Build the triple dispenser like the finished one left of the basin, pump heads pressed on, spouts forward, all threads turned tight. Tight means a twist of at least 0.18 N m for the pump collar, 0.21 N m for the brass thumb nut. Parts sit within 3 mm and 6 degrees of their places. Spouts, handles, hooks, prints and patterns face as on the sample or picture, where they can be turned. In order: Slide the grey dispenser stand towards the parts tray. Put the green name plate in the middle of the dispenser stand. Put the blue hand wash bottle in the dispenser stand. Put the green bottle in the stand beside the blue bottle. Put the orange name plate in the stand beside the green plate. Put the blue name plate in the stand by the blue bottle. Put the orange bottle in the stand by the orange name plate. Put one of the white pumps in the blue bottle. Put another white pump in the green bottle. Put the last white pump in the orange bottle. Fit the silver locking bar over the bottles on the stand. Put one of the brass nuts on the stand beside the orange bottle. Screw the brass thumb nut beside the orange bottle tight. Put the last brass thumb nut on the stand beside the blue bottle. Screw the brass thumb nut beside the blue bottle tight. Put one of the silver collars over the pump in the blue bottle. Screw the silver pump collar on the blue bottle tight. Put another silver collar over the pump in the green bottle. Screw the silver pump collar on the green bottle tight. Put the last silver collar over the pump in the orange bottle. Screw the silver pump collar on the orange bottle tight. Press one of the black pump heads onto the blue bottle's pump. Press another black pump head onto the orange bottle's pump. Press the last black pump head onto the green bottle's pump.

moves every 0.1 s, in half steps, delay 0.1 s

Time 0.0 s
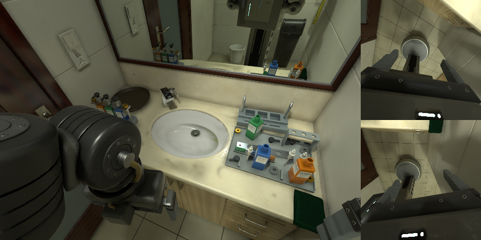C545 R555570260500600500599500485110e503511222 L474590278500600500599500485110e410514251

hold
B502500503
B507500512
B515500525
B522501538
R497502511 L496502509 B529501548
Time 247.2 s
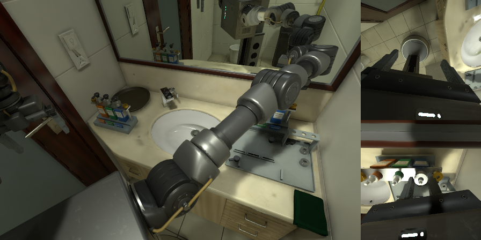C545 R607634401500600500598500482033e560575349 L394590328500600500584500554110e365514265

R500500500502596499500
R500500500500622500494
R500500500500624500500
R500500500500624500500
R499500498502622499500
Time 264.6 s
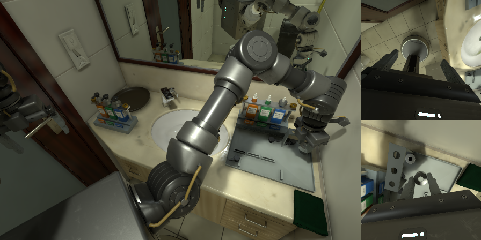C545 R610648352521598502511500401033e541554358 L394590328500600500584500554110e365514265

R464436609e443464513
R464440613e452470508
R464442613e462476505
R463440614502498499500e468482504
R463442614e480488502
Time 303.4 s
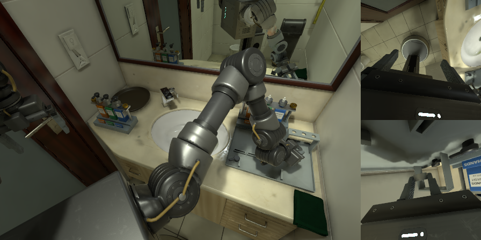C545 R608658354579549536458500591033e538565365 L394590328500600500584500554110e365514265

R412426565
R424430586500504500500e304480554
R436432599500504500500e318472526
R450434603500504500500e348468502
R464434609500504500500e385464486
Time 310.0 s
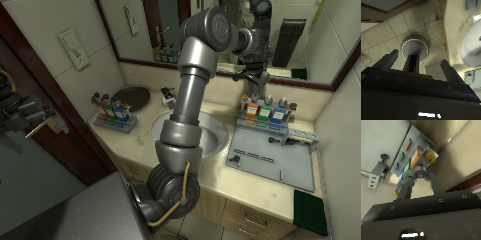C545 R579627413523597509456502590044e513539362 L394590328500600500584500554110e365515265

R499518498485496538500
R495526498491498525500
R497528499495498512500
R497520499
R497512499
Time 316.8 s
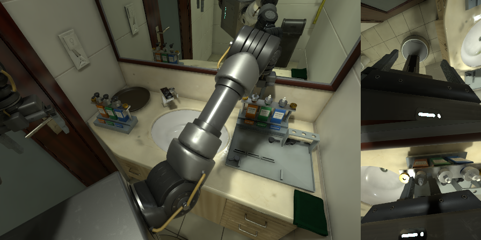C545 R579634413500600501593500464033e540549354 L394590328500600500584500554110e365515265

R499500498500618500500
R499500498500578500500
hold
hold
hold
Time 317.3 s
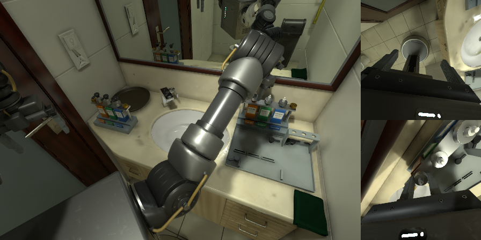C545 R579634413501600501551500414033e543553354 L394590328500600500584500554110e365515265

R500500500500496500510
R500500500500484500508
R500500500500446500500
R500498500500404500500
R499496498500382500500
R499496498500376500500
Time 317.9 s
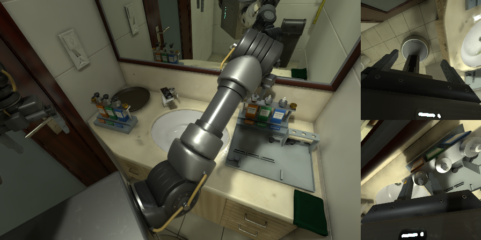C545 R579634413500600501578500437041e542551354 L394590328500600500584500554110e365515265

R500498500500376500500
R500498500500376500500
R499500498500376500500
R500498500500376500500
R499500498500378500500
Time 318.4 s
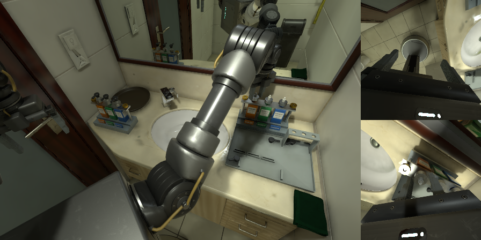C545 R579634413500600500591500541041e538548355 L394590328500600500584500554110e365515265

R500500500500374500500
R500500500500374500500
R500498500500376500500
R499498498501376502500
R499498498501384502500
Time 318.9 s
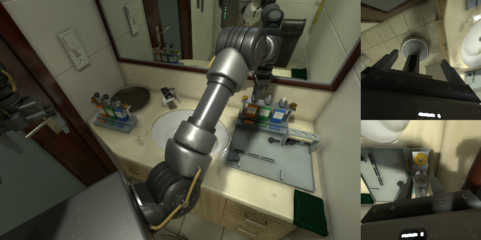C545 R579634413500600499506501600041e534548358 L394590328500600500584500554110e365515265

R500500500500426500500
R500500500500470500500
R498500501
hold
hold
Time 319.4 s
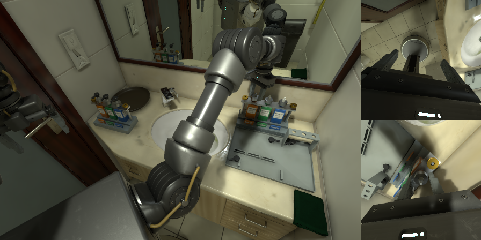C545 R579634413500600499452500588041e533550360 L394590328500600500584500554110e365515265

R500500500500506500487
R500500500500516500500
R500500500500554500500
R500498500502596499500
R500500500500620500500
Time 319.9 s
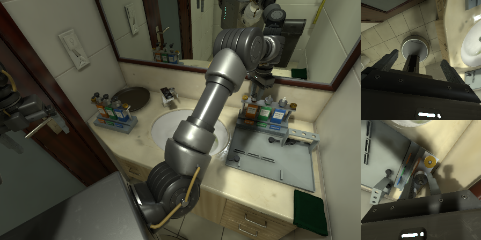C545 R579634413499600499476500597033e533549359 L394590328500600500584500554110e365515265

R500500500500626500494
R500500500500624500500
R500500500500624500500
R500500500500624500500
R500500500500624500500
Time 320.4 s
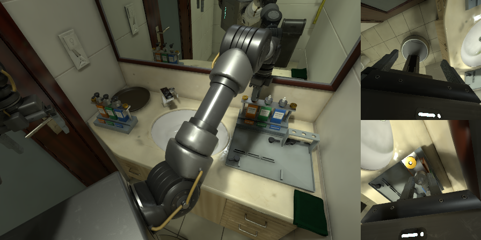C545 R579634413499600500575500566033e536548356 L394590328500600500584500554110e365515265

R500500500500624500500
R499500498500624500500
R499500498500624500500
R500500500500626500500
R500500500500624500500
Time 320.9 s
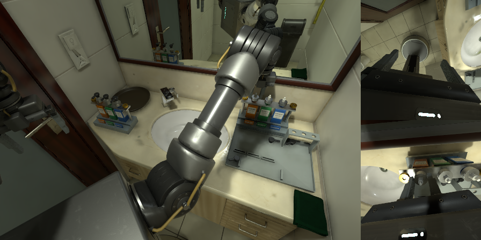C545 R579634413500600501593500464033e540549354 L394590328500600500584500554110e365515265

R500498500500616500500
R499498498500574500500
R499498498500532500500
hold
hold
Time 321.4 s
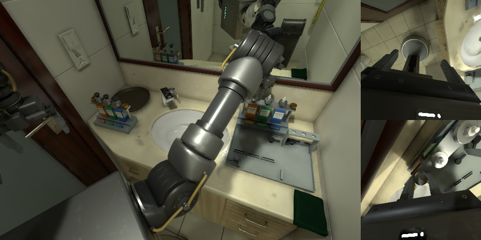C545 R579634413501600500551500414033e543552354 L394590328500600500584500554110e365515265

hold
R500498500500494500510
R500498500500484500508
R500498500500446500500
R499498498500404500500
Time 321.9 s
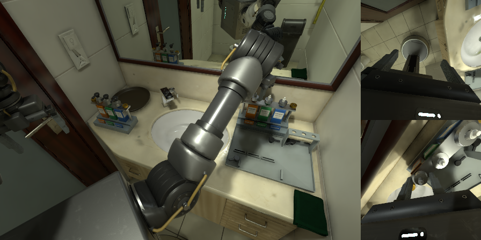C545 R579634413501600501558500418043e543552354 L394590328500600500584500554110e365515265

R499498498500382500500
R499498498500376500500
R500498500500374500500
R500498500500374500500
R500500500500378500500
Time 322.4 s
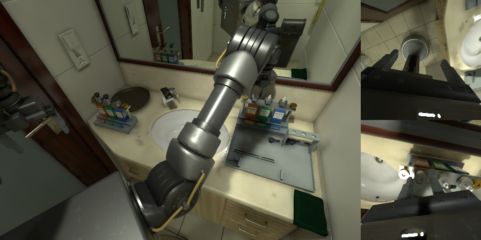C545 R579634413500600500600500509041e539549354 L394590328500600500584500554110e365515265

R500498500500378500500
R499500498500376500500
R499500498500376500500
R497500499500376500500
R498498501500376500500
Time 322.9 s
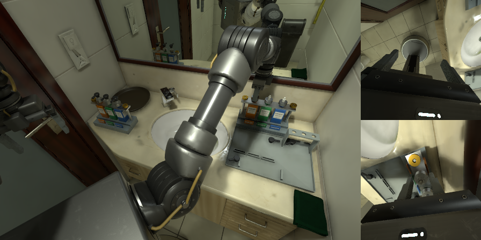C545 R579634413500600500538500592041e535548357 L394590328500600500584500554110e365515265

R500498500500376500500
R500500500501384502500
R500500500501424502500
hold
hold
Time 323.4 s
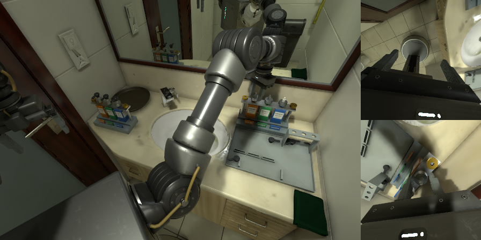C545 R579634413499600499453500588041e533550360 L394590328500600500584500554110e365515265

hold
R499500498500504500485
R499500498500516500500
R500500500500554500500
R500498500500596500500
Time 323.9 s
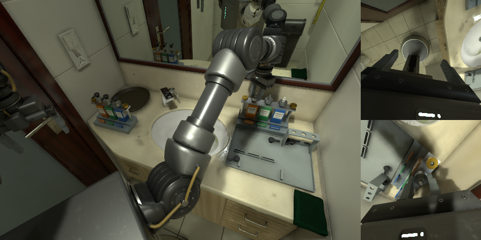C545 R579634413499600499460500592033e533550360 L394590328500600500584500554110e365515265

R500498500500620500500
R498500501502626499492
R498500501502626499500
R500498500500624500500
R500498500500624500500
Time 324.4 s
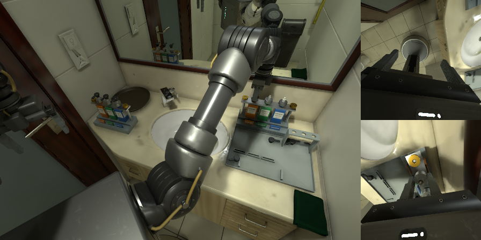C545 R579634413500600500559500581033e535548357 L394590328500600500584500554110e365515265

R500500500500624500500
R500500500500624500500
R500498500500622500500
R500498500500624500500
R500498500500624500500
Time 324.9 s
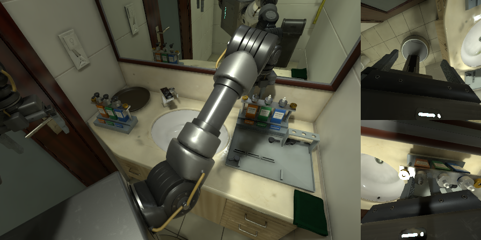C545 R579634413500600500599500485033e539549354 L394590328500600500584500554110e365515265

R499500498500626500500
R499500498500618500500
R499498498500576500500
R499498498500530500500
hold
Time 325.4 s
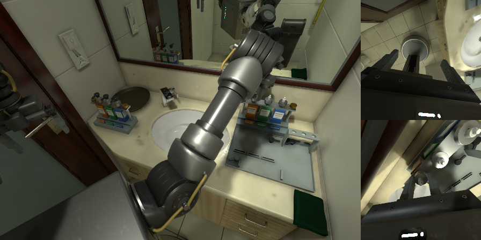C545 R579634413500600500552500414033e543552354 L394590328500600500584500554110e365515265

R500498500500500500500
hold
hold
R499498498500482500510
R499498498500460500508
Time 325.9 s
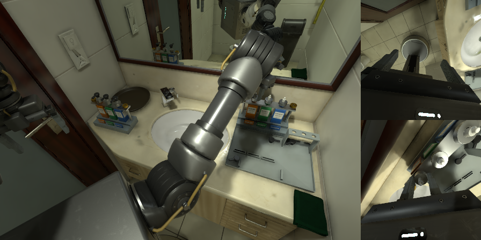C545 R579634413500600500552500414033e543553354 L394590328500600500584500554110e365515265

R499498498500424500500
R500500500500392500500
R500500500500376500500
R500500500500372500500
R499498498502372499500
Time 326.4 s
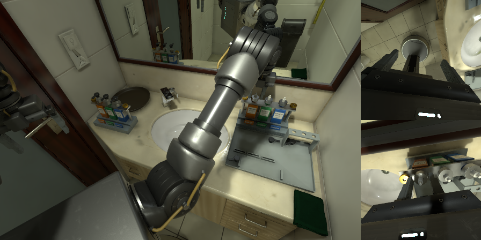C545 R579634413500600500598500479041e540550354 L394590328500600500584500554110e365515265

R499500498502372499500
R500498500500374500500
R500500500500380500500
R500500500500422500500
R499500498500468500500
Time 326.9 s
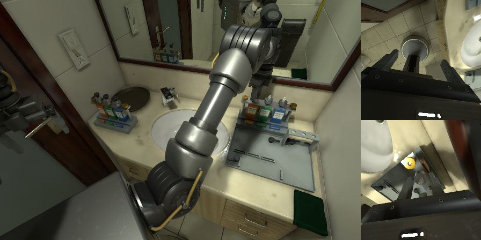C545 R579634413500600500566500576041e536548356 L394590328500600500584500554110e365515265

hold
hold
hold
R500498500500504500485
R500500500500516500500
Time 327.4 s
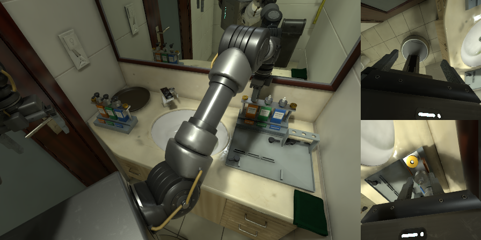C545 R579634413500600500561500579041e536548356 L394590328500600500584500554110e365515265

R500500500500552500500
R500500500500590500500
R498500501500612500500
R500500500500608500500
R500500500500570500492
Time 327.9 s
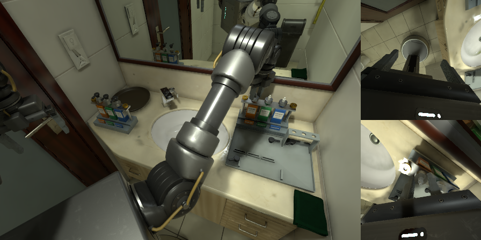C545 R579634413500600500596500528033e537548355 L394590328500600500584500554110e365515265

R500500500500530500500
hold
hold
R500498500500502500511
hold
hold
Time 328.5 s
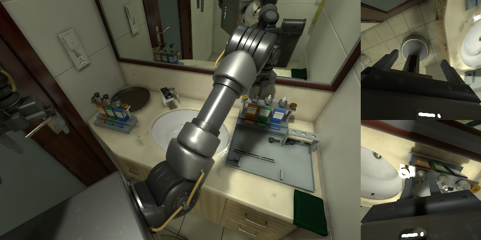C545 R579634413500600500600500507033e539549355 L394590328500600500584500554110e365515265

hold
R499496498
R500484496
R499474487500498500500
R495492455500480500500
